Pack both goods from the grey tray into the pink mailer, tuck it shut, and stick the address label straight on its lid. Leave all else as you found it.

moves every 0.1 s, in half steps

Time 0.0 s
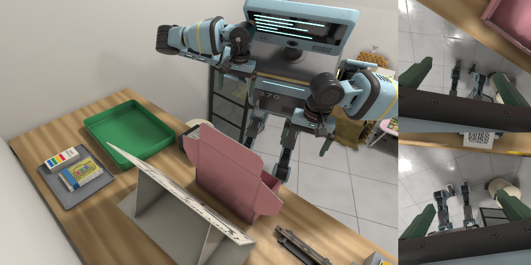C542 R538625448501600500409501542110e471588484 L584636384500600500409500542110e661592383

hold
R500496500 L500496500
R500488500e499502492 L500488500e497508494
R500478502e500498488 L500476500e495510493
R500468500e500488490 L500466500e493500495
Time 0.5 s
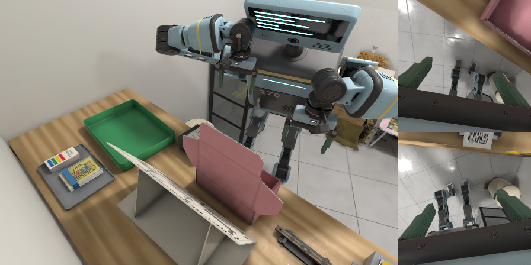C542 R538622448501600500409501542110e471588482 L584633384500600500409500542110e660593382

R500458500e503480491 L500458502e493490497
R500452500498500500500e505474491 L500452500498500500500e494482499
R500450500e505468495 L500450500e494478501
R500458500e504468497 L500458500e496474503
R500460502e504468497 L500460500e496472503
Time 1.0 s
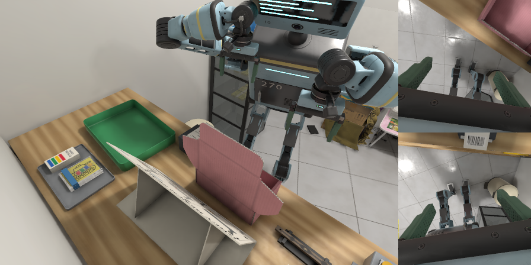C542 R538609448501600500409501542110e472580481 L584619384499600499409500542110e659588382

R500456500e504464499 L500456500e496468503
R500456500e504462501 L500454500e497466505
R500456500e504464501 L500456500e497466505
R500460500e504466501 L500460500e499468504
R500462500e504466501 L500462500e499468504
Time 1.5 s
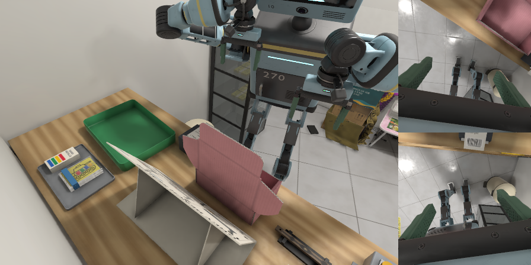C542 R538597448501600500409501542110e473570481 L584607384499600499409500542110e658579383

R500460500e505462503 L500460500498500500500e499466506
R500456502498500500500e505460505 L500456500e499462508
R500458502e505460505 L500456502e499462508
R500454500e507458507 L500454502e500458512
R500454500e508456509 L500454500e500456512
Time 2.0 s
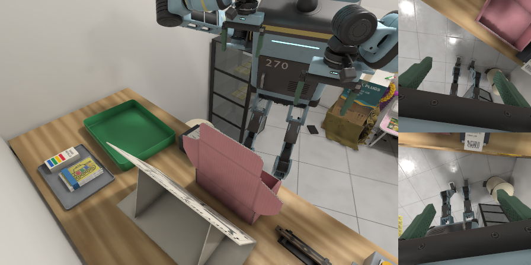C542 R538584448500600499409501542110e474560483 L584595384499600498409500542110e657569385

R500460500e506462509 L500460500e500462512
R500464500e508464509 L500464500e500466512
R500466500e508468509 L500466500e500466514
R500472500e508472509 L500474500e501470516
R500476498502500500500e508472513 L500478498502500500500e501470518
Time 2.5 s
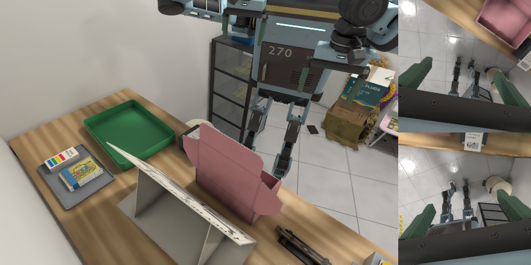C542 R538575448500600499409501542110e476550485 L584586384499600498409500542110e657559389

Re505488507 L500492498e498484514
R497500496502500500500 L500506498502500500500e497502505
R497504496
L500498498
L500490500
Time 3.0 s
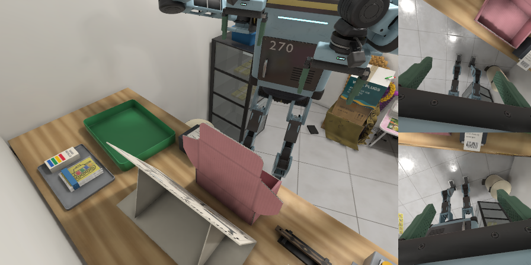C542 R537575448501600501409500542110e476550486 L584586384500600500409500542110e657558391

hold
B501499500
B507495501
B518488503
B530480505
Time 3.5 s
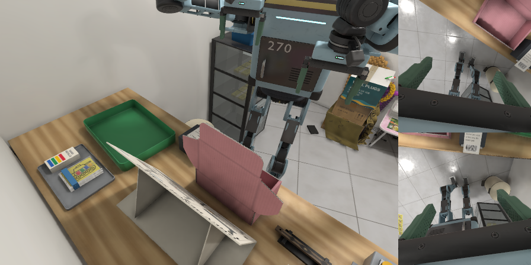C542 R534574445500600500409500541110e473549483 L581586381499600499409499541110e654558389

B539474507
B544470508
B545470508
B542472507
B535476506
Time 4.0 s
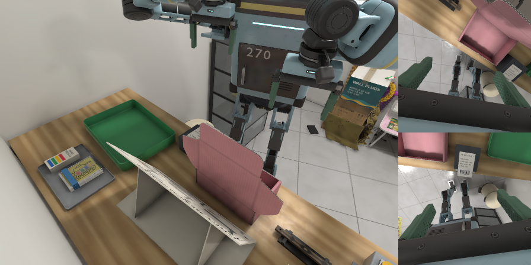C542 R510575427501600500408500539110e451549465 L559586365500600500408500539110e634558376

B526482505
B515490503
hold
hold
hold
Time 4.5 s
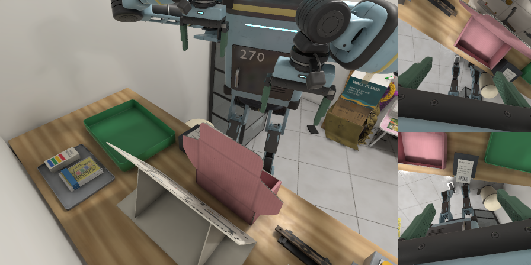C542 R506575424500600500407500538110e443549459 L555586362499600500408500538110e627558371

hold
hold
hold
hold
hold
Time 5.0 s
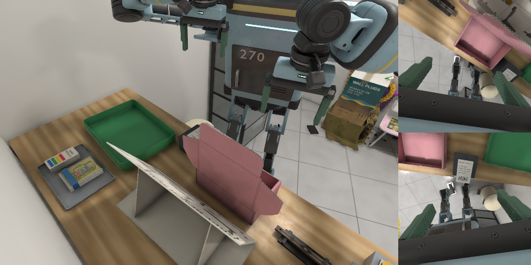C542 R506575423500600500407500538110e443549459 L555586362500600500408500538110e627558371

hold
R500500500
R493504497 L498514502504498501500e506502499
R481512495498502500500e490494522 L499540506515492506500e518508499
R460528491496504503500e477490544 L498560514529484513500e534516498
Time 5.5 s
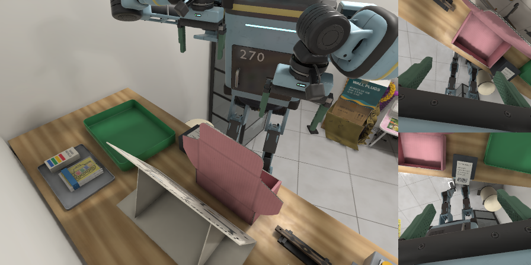C542 R503577423500600499408500539110e442549461 L555592362496600507406494534110e629558371

R432542483495506505500e469492566 L495560529541476524500e548534498
R409558479493506505500e466506573 L494556538547468528500
R399564477491506506500 L495542539549464528500
R394568475491508506500 L496532537551462524500e554574509
R392568474491510506500 L498522535552460522500
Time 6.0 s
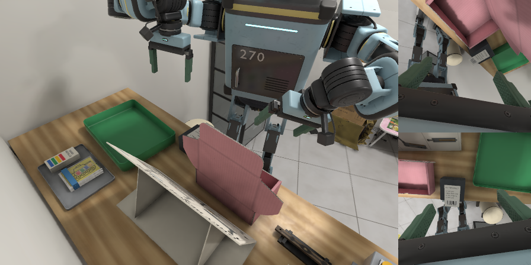C542 R477593416495600492411499545110e433554478 L553604372466583543407465494110e643573372

R392566476491508508500 L499512529552458520500
R393568478491508508500 L500504522554458517500
R393566478491508508500 L501498516553458513500
R391568478491510506500 L502492510553458511500
R389566480491510506494 L503486504553458511500
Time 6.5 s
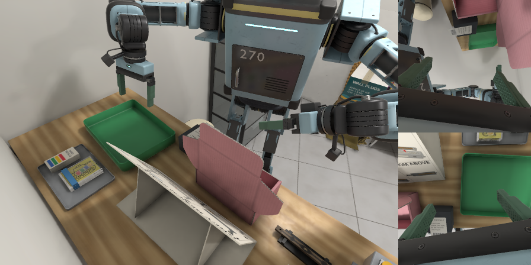C542 R448612410489598485415498552110e430564490 L553604377435551557425469441110e657586377

R389564482491508508500 L503482495554460509500
R390564484491508508494 L504480489556460507500
R388564485491508506500 L507480483556460505500
R388564485489508506494 L508478478556462505500e541510525
R388562487489510508500 L507476472558464504500e537506524
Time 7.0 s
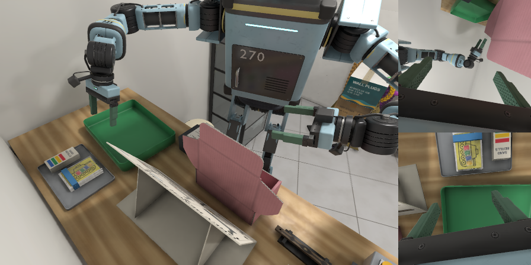C542 R418629406482596478419498558092e429571495 L555598373413519546454507411110e669592385

R388562489491510508494 L510478466558464504500
R388562489491508506500 L511480460557464502500
R387562489491508506493 L513482455559466502500
R387562489489508506500e506522462 L514484453560466504500
R392560488489508506495 L516488451558468504500
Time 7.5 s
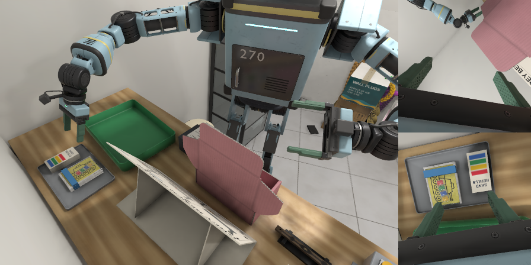C542 R387646404475593473424499564074e430577489 L559593361402497519483555419110e678594391

R405552488491508508500 L516490451556470505500
R421548491493506505500 L516492453553472503500
R448544493494504503500 L520496448556470505500
R477536496 L521500446560470506500
R495520495 L523506445562470506500
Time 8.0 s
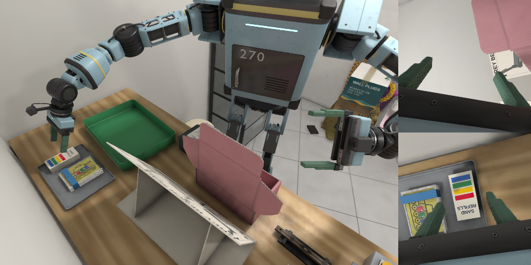C542 R372657402471591470426499567074e434586477 L564592347401491488497590457110e683594395

L525508443560470506500
L525512445560470508500
L523516447560470508500
L524520451561472510500
L524522453561472510500
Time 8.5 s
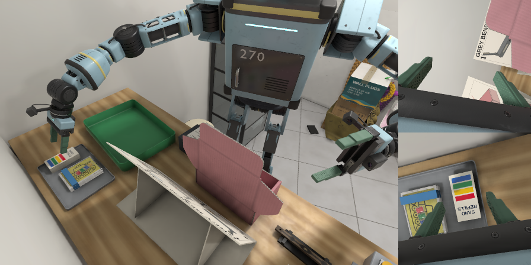C542 R372658402471591469426499567074e434586477 L571597332409499459493599513110e685592397

L523526457561470510500
L522526462561470510500
L521530466561470512500
L519530470561470512500e495506497
L517532479561470510500e491508493
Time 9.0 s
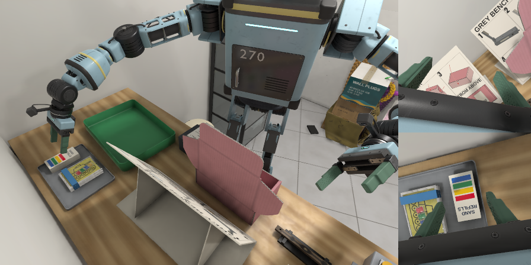C542 R372658402471591470426499567074e434586477 L576605323422521440473575561110e685592397

L513530484561470510500
L510528488559470510500
L507526495559470510500
L503522504560468508500
L499516508560468506500
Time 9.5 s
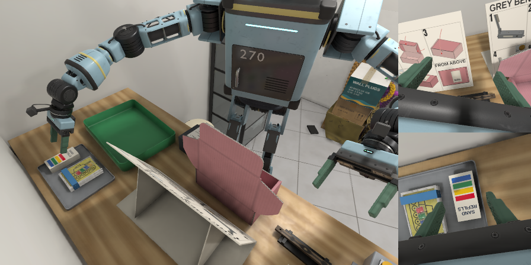C542 R372657402471591470426499567074e434586477 L578611322437549440447529579110e681594393

L497508517557468502500
L495500521553468499500
L495494519540474499500
L498494513526482498500
L499496506514492498500
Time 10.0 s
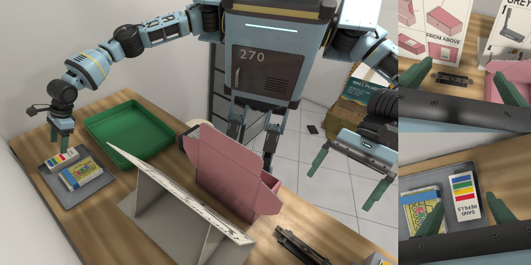C542 R372658402471591470426499567074e434586477 L577611326450570449429500570110e673593387

L500498502
hold
hold
R502510502
R502522502
R504536501
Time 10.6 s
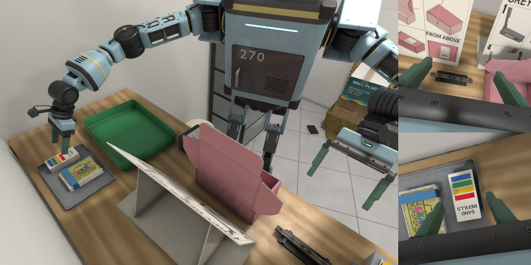C542 R372660402471591470426499567074e434587476 L577611326450571450429500571110e672593386

R507544503
R504544501
R502540500
R502532500
R500526502
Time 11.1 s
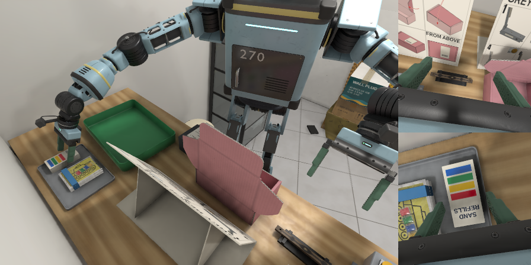C542 R373671402471591470426499567074e437593473 L577611326450571450429500571110e672593386

R500514502
hold
hold
R500500500500500500474
hold
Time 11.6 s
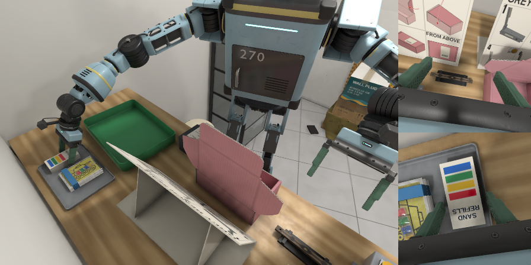C542 R373672403471591469426499567066e438594472 L577611326450571450429500571110e672593386

hold
hold
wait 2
R500500498500500500492
hold
hold
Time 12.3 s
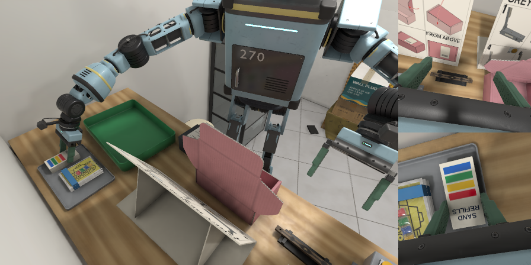C542 R373672403471591469426499568055e438594472 L577611326450571450429500571110e672593386

hold
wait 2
R500482500
R500462500
R500436500e478456528
R506424501
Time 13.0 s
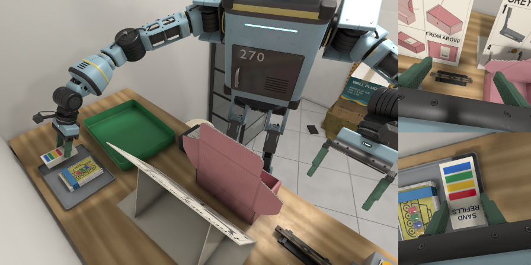C542 R373663402471591469426499568055e435589476 L577611326450571450429500571110e672593386

R534426498
R566442495
R589444489
R605442486
R615440486498500500500
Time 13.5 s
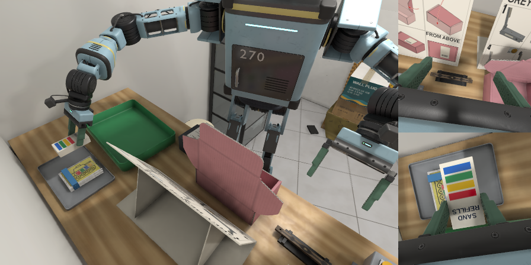C542 R395646400471591469426499567055e430579489 L577611326450571450429500571110e672593386

R615440486e494472521
R615440486e497474507 Le502494500
R615442486e499480496
R617440484e502482486
R617444486500500498500e502484475
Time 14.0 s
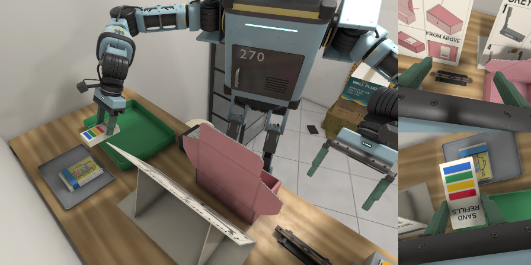C542 R426630397471590469426500568055e429573491 L577611326450571450429500571110e672592386

R617440484e504482467
R617440484500500498500
R617438484
R617442486
R617440484e521472432
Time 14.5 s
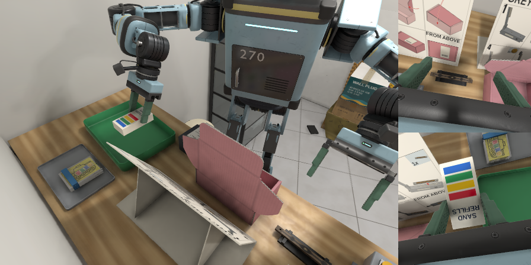C542 R458614394472591468426501568055e432568479 L577611326450571450429500571110e672592386

R619440484498500498500e528466426
R619442486e535466421
R617442486e543466418
R615442486e551464416
R615440486e559460419
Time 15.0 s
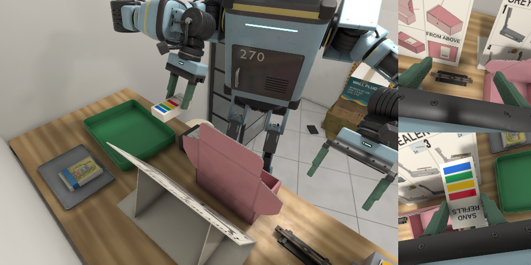C542 R489598390472591468427502568055e442558457 L577611326450571450429500571110e672592386

R619450484e570450421
R622456477498500498500e581438427
R623478471e587456428
R622498463e593482427
R616524456e597504429
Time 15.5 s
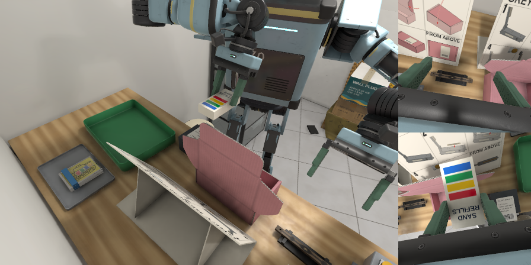C542 R522592383473591468427502568055e465547437 L578611326450571450429500570110e672592386

R609540451e597516437
R603556448498498498500e594528445
R596568447e592536454
R577586454e579548464
R554606462e558560474
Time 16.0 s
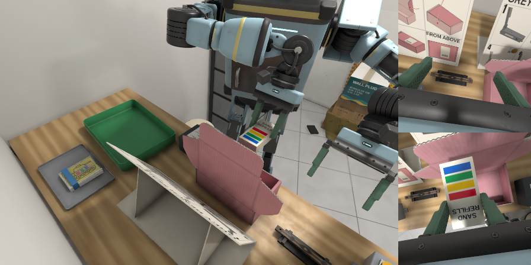C542 R547611370473591467427503568055e491556422 L578611326450571450429500570110e672592386

R526618473498500498500
R503628483
R492624489
R491620493
R491596495
